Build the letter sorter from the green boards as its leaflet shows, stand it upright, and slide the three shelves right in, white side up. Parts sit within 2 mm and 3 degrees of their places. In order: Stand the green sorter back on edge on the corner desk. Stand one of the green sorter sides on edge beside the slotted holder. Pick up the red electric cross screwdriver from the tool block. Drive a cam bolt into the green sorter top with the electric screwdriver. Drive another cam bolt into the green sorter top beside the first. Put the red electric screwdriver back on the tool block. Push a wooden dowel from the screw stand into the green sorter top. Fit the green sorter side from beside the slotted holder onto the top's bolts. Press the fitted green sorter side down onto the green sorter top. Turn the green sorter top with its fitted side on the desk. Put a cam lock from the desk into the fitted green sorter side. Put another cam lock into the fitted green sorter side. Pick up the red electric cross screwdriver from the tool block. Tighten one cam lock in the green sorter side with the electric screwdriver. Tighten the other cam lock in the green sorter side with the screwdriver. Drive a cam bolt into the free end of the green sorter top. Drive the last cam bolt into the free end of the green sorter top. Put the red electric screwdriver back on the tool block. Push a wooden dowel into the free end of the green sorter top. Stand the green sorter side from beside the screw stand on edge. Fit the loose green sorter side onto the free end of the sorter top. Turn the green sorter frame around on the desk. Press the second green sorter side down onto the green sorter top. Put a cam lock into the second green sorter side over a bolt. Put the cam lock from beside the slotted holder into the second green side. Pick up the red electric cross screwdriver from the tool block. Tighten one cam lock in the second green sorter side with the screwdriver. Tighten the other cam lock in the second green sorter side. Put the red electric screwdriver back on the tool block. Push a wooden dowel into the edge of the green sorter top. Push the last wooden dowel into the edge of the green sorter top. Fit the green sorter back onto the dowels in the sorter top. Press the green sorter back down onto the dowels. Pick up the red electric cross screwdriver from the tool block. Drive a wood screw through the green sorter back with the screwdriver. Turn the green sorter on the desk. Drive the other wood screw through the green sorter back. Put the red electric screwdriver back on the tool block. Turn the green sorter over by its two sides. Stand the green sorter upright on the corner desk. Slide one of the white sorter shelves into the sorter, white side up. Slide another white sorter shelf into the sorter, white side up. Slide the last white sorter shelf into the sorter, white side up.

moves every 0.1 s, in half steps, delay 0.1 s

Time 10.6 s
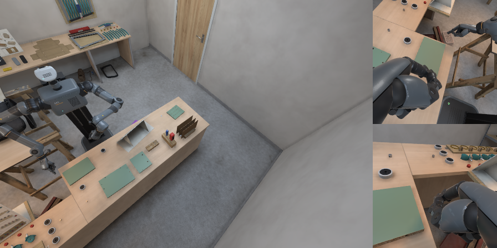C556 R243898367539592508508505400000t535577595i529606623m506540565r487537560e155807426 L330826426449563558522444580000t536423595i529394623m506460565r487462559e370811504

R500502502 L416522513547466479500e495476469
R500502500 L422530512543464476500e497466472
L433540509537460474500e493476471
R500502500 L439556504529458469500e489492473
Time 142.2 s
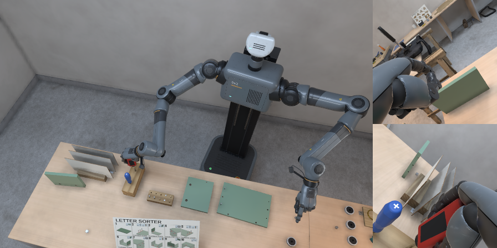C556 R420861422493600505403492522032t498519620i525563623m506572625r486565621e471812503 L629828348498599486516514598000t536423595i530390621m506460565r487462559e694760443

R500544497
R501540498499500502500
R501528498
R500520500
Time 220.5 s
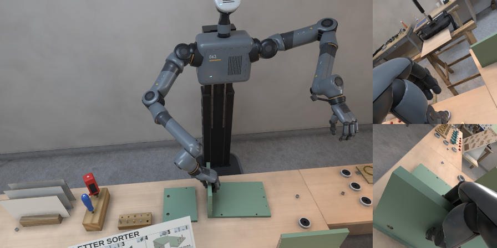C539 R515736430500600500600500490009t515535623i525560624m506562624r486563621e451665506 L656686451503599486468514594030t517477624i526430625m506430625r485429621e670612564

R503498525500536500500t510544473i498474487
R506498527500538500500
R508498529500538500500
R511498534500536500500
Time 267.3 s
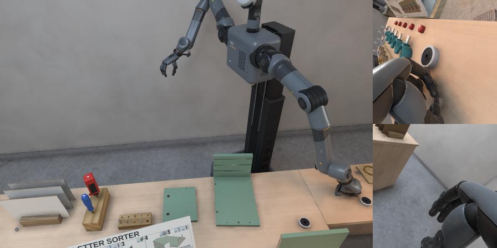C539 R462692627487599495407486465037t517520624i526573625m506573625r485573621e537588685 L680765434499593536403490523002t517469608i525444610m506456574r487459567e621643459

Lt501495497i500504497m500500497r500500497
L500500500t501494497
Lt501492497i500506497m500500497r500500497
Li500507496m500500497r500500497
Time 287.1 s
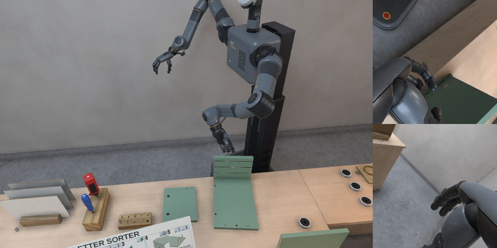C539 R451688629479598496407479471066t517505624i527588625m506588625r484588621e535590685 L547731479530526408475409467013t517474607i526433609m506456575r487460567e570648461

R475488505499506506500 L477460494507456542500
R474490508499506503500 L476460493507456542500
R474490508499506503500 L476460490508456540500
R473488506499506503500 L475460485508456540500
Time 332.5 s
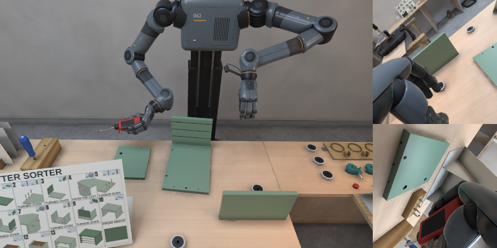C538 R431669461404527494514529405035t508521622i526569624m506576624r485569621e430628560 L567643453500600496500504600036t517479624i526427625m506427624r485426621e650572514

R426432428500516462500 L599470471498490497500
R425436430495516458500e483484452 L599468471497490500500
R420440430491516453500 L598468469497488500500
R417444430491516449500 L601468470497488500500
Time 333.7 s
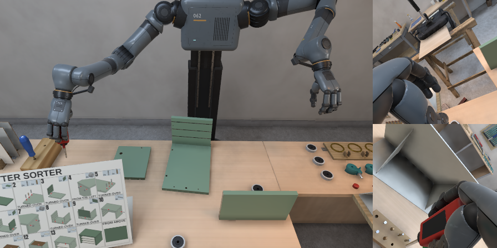C538 R384645418487599502502503400035t504521621i525568624m506576624r485571621e425611519 L630623433503599490477510597036t517479624i526427625m506427624r485426621e656550543

R478498484495504484500 L528492493498498501500
R490498497498502494500 L512496499
L502498503500498500500
hold
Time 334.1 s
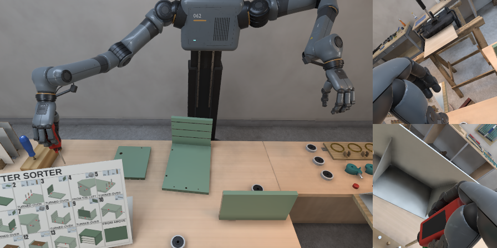C538 R381645414499600499500499400035t505520622i525568624m506576624r485570621e425607515 L635622432502599489476511596036t517479624i526427625m506427624r485426621e656549543

L500500500
hold
hold
R501498502t514547481
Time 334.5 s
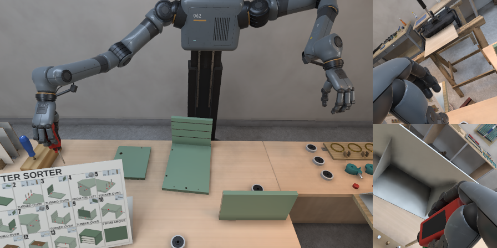C538 R380645414498600499499499400035t505520622i525568624m506576624r485570621e425607515 L635622432503599489475511596036t517479624i526427625m506427624r485426621e656550543

hold
hold
hold
R504510502
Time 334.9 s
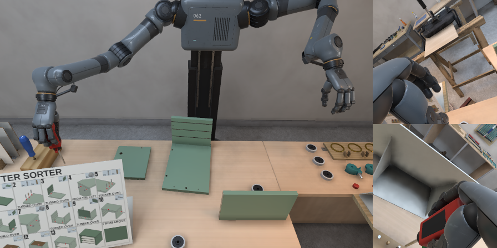C538 R380645414498600499499499400035t506520622i525568624m506576624r485570621e425607515 L635622432503599489475511596036t517479624i526427625m506427624r485426621e656550543

R507522502497500500500
R507522502
R504516502
R501508502
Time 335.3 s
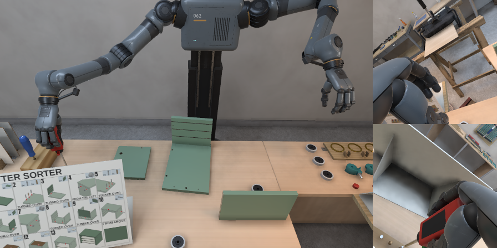C538 R382650415498600498499498400035t506520622i525568624m506576624r485570621e426610516 L635622432503599490475511596036t517479624i526427625m506427624r485426621e656550543

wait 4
R500496500
hold
hold
R501496502
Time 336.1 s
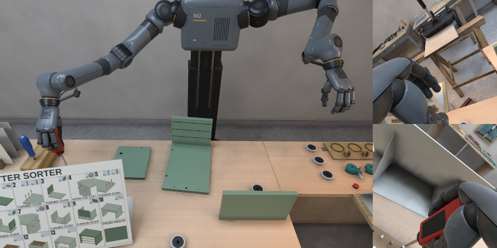C538 R382650415498600498499498400035t506520622i525568624m506576624r485570621e426610516 L635622432503599490475511596036t517479624i526427625m506427624r485426621e656550543

Rt514547480r501493498
hold
hold
R501498502
R501500502
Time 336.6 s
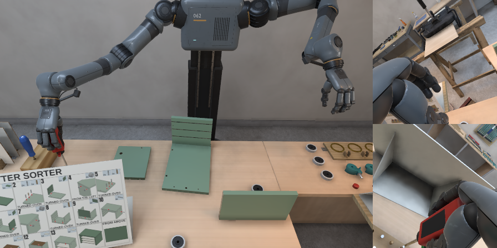C538 R382651415498600498499498400035t508520622i525568624m506576624r485570621e426610516 L635622432503599490475511596036t517479624i526427625m506427624r485426621e656550543

R501502502
R501504502
R501506502
R501506502
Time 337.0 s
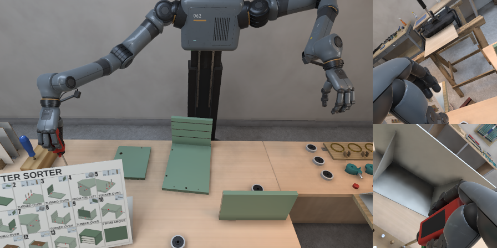C538 R382652415498600498499498400035t508520622i525568624m506576624r485570621e426610516 L635622432503599490475511596036t517479624i526427625m506427624r485426621e656550543

R500504500
R501506502
R500498500
R500496500
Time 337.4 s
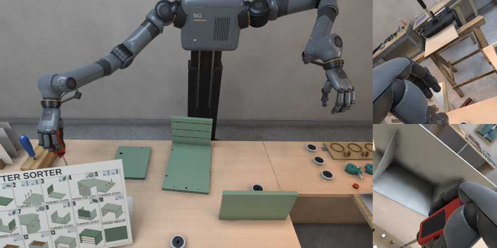C538 R382652415498600498499498400035t508520622i525568624m506576624r485570621e426610516 L636622432503599489475511596036t517479624i526427625m506427624r485426621e656550543

hold
hold
hold
hold
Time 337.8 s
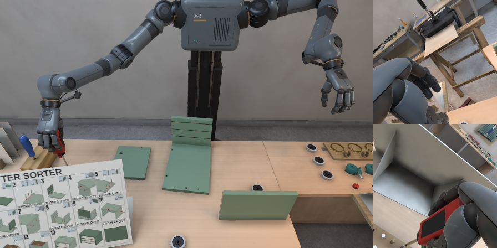C538 R382652415498600498499498400035t508520622i525568624m506576624r485570621e426610516 L635622432503599490475511596036t517479624i526427625m506427624r485426621e656550543

R501502502
R500506500
R501506502
R501508502
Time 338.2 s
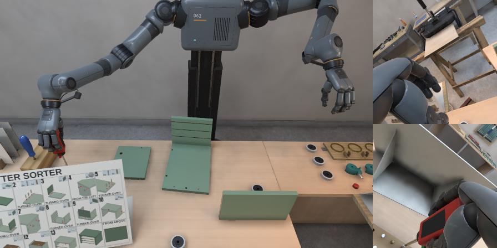C538 R382653415498600498499498400035t508520622i525568624m506576624r485570621e427610516 L636622432503599489475511596036t517479624i526427625m506427624r485426621e656550543

hold
hold
hold
hold
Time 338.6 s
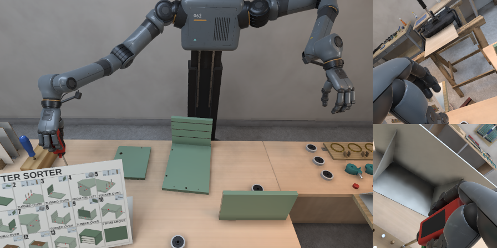C538 R382653415498600497499497400035t508520622i525568624m506576624r485570621e427610516 L636622432503599489475511596036t517479624i526427625m506427624r485426621e656550543

hold
R500502500
R500494500
R500482500
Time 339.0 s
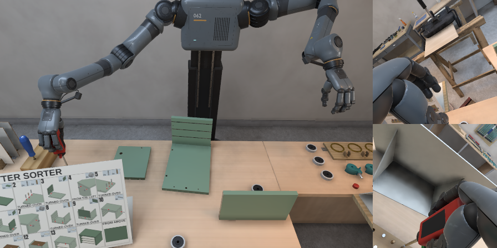C538 R382653415498600498499498400035t508520622i525568624m506576624r485570621e427610516 L635622432503599489475511596036t517479624i526427625m506427624r485426621e656550543

R499466498
R500454500
R501446502
R501448502
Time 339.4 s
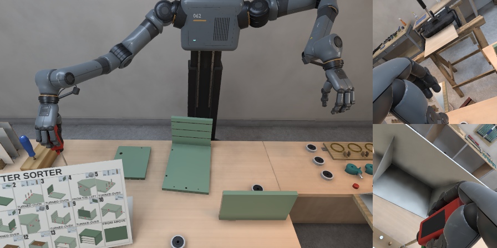C538 R382645415498600498499498400035t508520622i525568624m506576624r485570621e425609516 L635622432503599490475511596036t517479624i526427625m506427624r485426621e656550543

R500466500
R500486500
R500496500
hold
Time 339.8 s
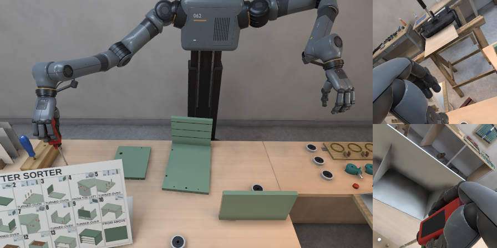C538 R382641415498600498499498400035t508520622i525568624m506576624r485570621e424608516 L635622432503599490475511596036t517479624i526427625m506427624r485426621e656550543

R504496502t511547480i498474490r501494499
R522496498
R545496495
R574498491
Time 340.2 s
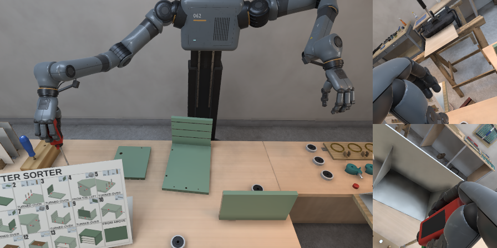C538 R386641414498600498499498400035t507520622i525568624m506576624r485570621e425610518 L635622432503599490475511596036t517479624i526427625m506427624r485426621e656550543

R600498485
R612498484
R620496485499500498500
R622496484
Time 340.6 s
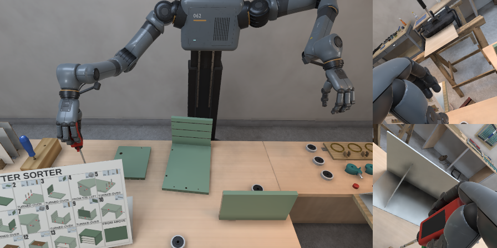C538 R410641411498600498499498400035t507520622i525568624m506576624r485570621e431618520 L635622432503599490475511596036t517479624i526427625m506427624r485426621e656550543

R620498485
R619498483500500500500
R622498484
R622496484
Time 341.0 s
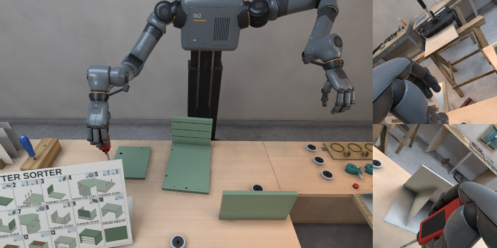C538 R437641408498600497499497400035t507520622i525568624m506576624r485570621e439624518 L635622432503599490475511596036t517479624i526427625m506427624r485426621e656550543

R620496485
R622496484
R620498485
R619496483
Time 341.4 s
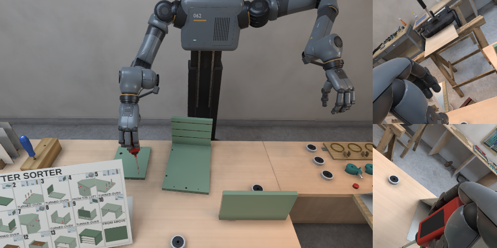C538 R460641405498600498499498400034t504521621i525568624m506575624r486567621e446626514 L635622432503599490475511596036t517479624i526427625m506427624r485426621e656550543

R619500483t517546481i498473489r500496500
R609508486
R593516489r500500501
R556528494499500498500r499507501
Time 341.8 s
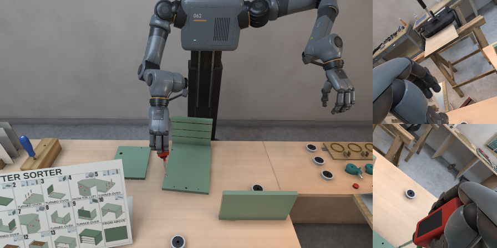C538 R487643401498600498499498400034t506521622i526569624m506575624r486564621e460626507 L636622432503599490475511596036t517479624i526427625m506427624r485426621e656550543

R522532498
R501520502r500504501
Rr501492497
R498498501
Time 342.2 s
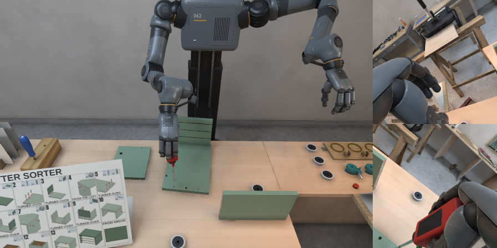C538 R490648401499600497499497400034t506521622i526569624m506575624r486568621e462627508 L635622432503599490475511596036t517479624i526427625m506427624r485426621e656550543

hold
hold
hold
R507506499497500505500
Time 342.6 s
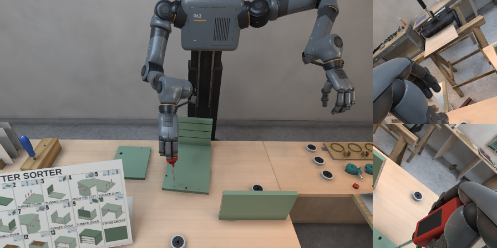C538 R490648401499600497499497400034t506521622i526569624m506575624r486563619e462627508 L635622432503599490475511596036t517479624i526427625m506427624r485426621e656550543

R513514497495498509500t516547480r500498500
R512518499
R506514501r500499501
R501508502r500503501
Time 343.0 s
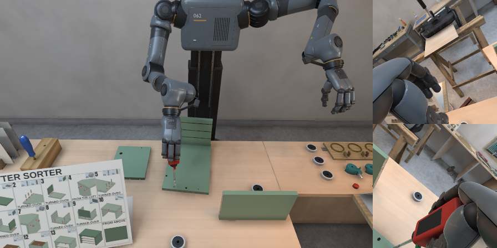C538 R492652400495600495500495400035t509521622i526570624m506575624r486563620e462628509 L635622432503599490475511596036t517479624i526427625m506427624r485426621e656550543

Rr499505501
hold
Rr500497499
Rr501493498
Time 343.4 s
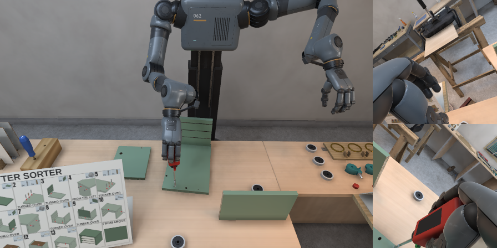C538 R492652400495600495500495400035t509521622i526570624m506575624r486566621e462628509 L635622432503599490475511596036t517479624i526427625m506427624r485426621e656550543

R498498504
R493500508t513547480r500501500
R494502505r500504501
R497502502
